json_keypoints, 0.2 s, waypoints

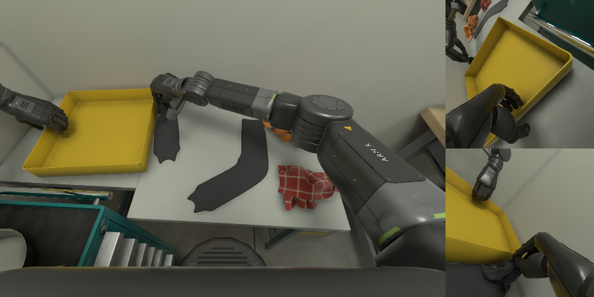R 585 219 73, 34 35 -88, 40 79 47, 0, tips 17 53 120, 25 59 128, 4 41 122, -12 47 121, -28 49 109. L 476 576 46, 21 30 -93, 0 95 31, 40, tips 15 -20 124, 21 -75 125, 4 -75 125, -12 -75 121, -27 -76 109. Base. Head 0 55. Camera 73 4 531, 56 0 -83, 0 -100 0
{"right": {"points": [544.8, 176.9, 178.1, 581.0, 210.8, 68.4, 589.0, 226.5, 77.7], "thumb": [17.4, 53.1, 119.5], "index": [24.6, 59.4, 128.0], "middle": [4.1, 41.4, 122.2], "ring": [-12.4, 47.3, 121.2], "little": [-27.7, 48.9, 109.5]}, "left": {"points": [451.3, 539.9, 157.2, 476.0, 604.8, 54.8, 475.9, 547.9, 36.2], "thumb": [14.8, -19.7, 124.2], "index": [20.6, -74.6, 125.2], "middle": [3.7, -74.6, 125.1], "ring": [-12.1, -74.6, 121.3], "little": [-27.3, -76.4, 109.3]}, "base": [0.0, 0.0, 0.000], "head": [0.000, 0.961]}

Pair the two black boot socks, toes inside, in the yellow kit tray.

{"right": {"points": [543.7, 177.0, 178.3, 580.2, 210.8, 68.7, 588.5, 227.3, 78.5], "thumb": [19.1, 69.2, 110.1], "index": [18.1, 29.6, 116.2], "middle": [4.9, 38.6, 121.0], "ring": [-12.4, 47.7, 121.2], "little": [-27.8, 48.8, 109.4]}, "left": {"points": [451.2, 540.2, 202.1, 475.6, 605.4, 99.8, 476.0, 548.0, 81.1], "thumb": [14.9, -19.4, 124.3], "index": [20.6, -74.4, 124.9], "middle": [3.7, -74.4, 125.5], "ring": [-12.1, -74.7, 121.2], "little": [-27.3, -76.5, 109.3]}, "base": [-0.1, -0.7, 0.000], "head": [0.000, 0.960]}
